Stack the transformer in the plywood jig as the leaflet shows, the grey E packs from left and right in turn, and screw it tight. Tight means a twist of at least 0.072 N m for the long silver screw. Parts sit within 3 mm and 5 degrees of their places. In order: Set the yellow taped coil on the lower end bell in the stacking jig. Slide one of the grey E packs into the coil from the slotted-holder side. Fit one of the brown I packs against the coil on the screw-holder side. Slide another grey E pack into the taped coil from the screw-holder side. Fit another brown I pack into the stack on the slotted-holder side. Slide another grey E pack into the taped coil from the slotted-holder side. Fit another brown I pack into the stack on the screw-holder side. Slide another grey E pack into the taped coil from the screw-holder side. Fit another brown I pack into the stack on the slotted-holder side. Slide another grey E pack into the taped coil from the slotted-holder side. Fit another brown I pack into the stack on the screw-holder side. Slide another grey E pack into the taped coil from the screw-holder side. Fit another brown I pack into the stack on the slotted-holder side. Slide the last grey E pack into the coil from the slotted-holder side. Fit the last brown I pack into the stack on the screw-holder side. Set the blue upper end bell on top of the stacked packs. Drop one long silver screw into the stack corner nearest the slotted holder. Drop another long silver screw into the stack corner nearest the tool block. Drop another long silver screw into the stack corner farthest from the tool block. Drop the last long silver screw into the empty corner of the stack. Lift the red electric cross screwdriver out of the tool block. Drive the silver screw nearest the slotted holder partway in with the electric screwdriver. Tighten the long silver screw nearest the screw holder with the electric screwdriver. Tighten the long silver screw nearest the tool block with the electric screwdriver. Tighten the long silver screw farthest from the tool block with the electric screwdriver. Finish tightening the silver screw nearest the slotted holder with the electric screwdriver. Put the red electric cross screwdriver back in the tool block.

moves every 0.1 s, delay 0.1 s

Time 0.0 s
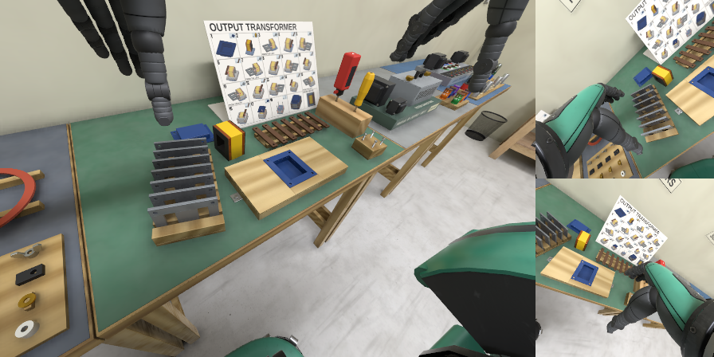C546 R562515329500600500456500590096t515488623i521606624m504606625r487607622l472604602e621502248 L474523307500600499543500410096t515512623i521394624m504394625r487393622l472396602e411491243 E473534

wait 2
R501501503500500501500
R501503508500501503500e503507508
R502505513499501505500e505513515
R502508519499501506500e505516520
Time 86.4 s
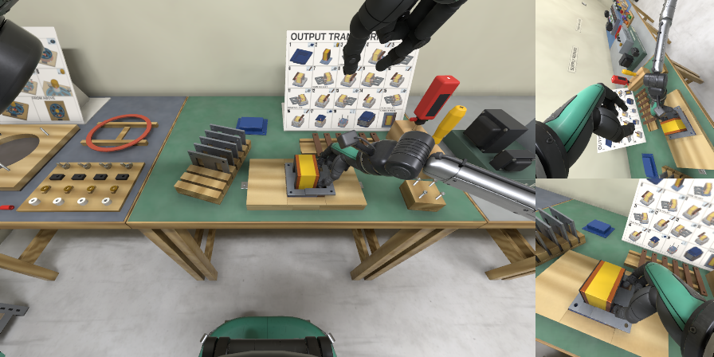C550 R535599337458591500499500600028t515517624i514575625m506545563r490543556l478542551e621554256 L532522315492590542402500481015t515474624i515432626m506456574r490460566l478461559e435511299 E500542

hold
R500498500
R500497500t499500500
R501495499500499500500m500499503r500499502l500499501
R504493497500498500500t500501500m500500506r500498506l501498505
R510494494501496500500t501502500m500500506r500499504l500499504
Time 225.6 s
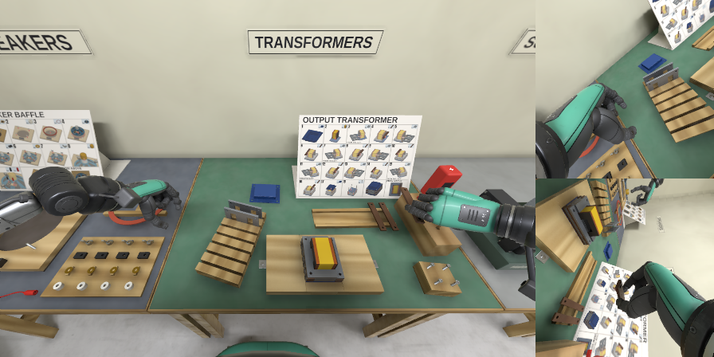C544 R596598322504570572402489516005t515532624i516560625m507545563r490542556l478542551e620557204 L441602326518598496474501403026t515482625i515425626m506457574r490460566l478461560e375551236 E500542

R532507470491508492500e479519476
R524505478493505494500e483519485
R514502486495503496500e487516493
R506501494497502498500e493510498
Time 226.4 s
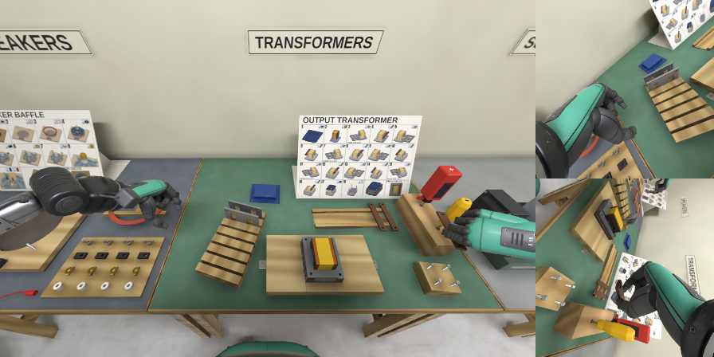C544 R608600311517576562403501526005t515532624i516560625m507545563r490542556l478542551e612565196 L441602326518598496474501403026t515482625i515425626m506457574r490460566l478461560e375551236 E500542

hold
hold
hold
hold
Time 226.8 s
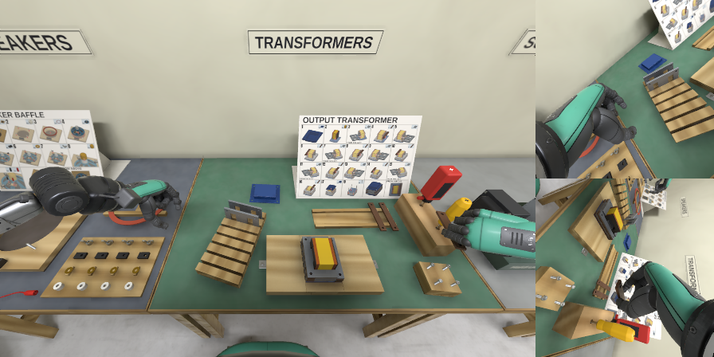C544 R608600311517576563403501525005t515532624i516560625m507545563r490542556l478542551e612565196 L441602326518598496474501403026t515482625i515425626m506457574r490460566l478461560e375551236 E500542

B499501501
B497505506
B492512514
B487519523
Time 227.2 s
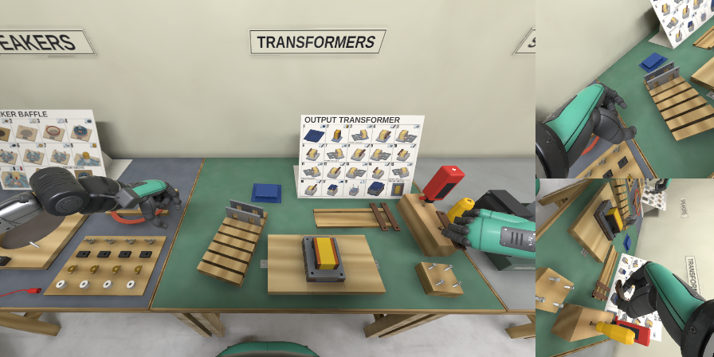C544 R607601311517576562403500525005t515532624i516560625m507545563r490542556l478542551e610565195 L440602326517598496474500403026t515482625i515425626m506457574r490460566l478461560e374551235 E500542

B483524530
B480529536
B476533541
B474536545
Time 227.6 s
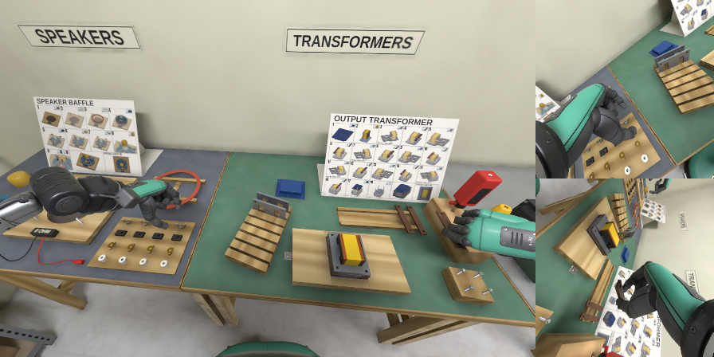C544 R608600311517576562403501525005t515532624i516560625m507545563r490542556l478542551e611565196 L441602326518598496474501403026t515482625i515425626m506457574r490460566l478461560e375551235 E500542

B473537547
B473537547
B473536546
B475534543
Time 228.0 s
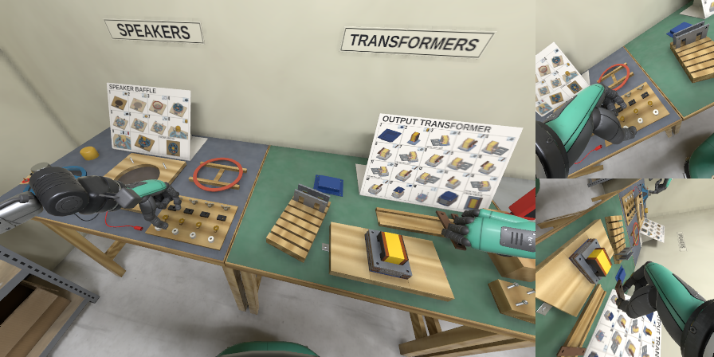C544 R608600311517576562403501525005t515533624i516560625m507545563r490542556l478542551e612565196 L441602326518598496474501403026t515482625i515425626m506457574r490460566l478461560e376551236 E500542

B478531539
B482526533
R501501501 B486521526
B490515518
